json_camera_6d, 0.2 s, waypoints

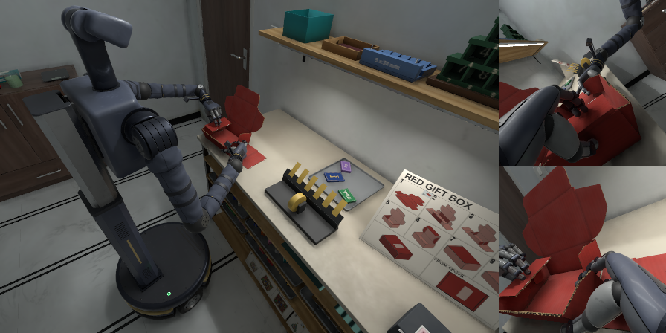R -95 -109 1267, -54 -25 81, 79 -48 38, 85, tips 16 -9 123, 21 58 126, 3 123 125, -9 33 67, -20 34 61. L -195 -241 1354, 26 91 31, -52 -13 84, 47, tips 16 -15 124, 23 -76 125, 5 -77 125, -10 -41 60, -21 -41 54. Base. Camera 807, 2 -74 -67
{"right": {"position": [-0.095, -0.109, 1.267], "rotation": [-0.297, -0.840, -0.455, 0.788, -0.484, 0.380], "gripper": 0.085, "thumb": [0.016, -0.009, 0.123], "index": [0.021, 0.058, 0.126], "middle": [0.003, 0.123, 0.125], "ring": [-0.009, 0.033, 0.067], "little": [-0.020, 0.034, 0.061]}, "left": {"position": [-0.195, -0.241, 1.354], "rotation": [-0.810, 0.384, -0.442, -0.523, -0.134, 0.842], "gripper": 0.047, "thumb": [0.016, -0.015, 0.124], "index": [0.023, -0.076, 0.125], "middle": [0.005, -0.077, 0.125], "ring": [-0.010, -0.041, 0.060], "little": [-0.021, -0.041, 0.054]}, "base": [0.000, 0.000, 0.000]}

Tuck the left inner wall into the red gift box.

{"right": {"position": [-0.094, -0.109, 1.267], "rotation": [-0.295, -0.840, -0.455, 0.788, -0.484, 0.381], "gripper": 0.075, "thumb": [0.012, -0.005, 0.124], "index": [0.021, 0.056, 0.126], "middle": [0.003, 0.114, 0.128], "ring": [-0.009, 0.032, 0.068], "little": [-0.019, 0.034, 0.061]}, "left": {"position": [-0.196, -0.236, 1.355], "rotation": [-0.814, 0.377, -0.442, -0.522, -0.139, 0.842], "gripper": 0.032, "thumb": [0.015, -0.021, 0.124], "index": [0.023, -0.075, 0.125], "middle": [0.006, -0.071, 0.124], "ring": [-0.010, -0.041, 0.059], "little": [-0.021, -0.041, 0.054]}, "base": [0.000, 0.000, -0.001]}
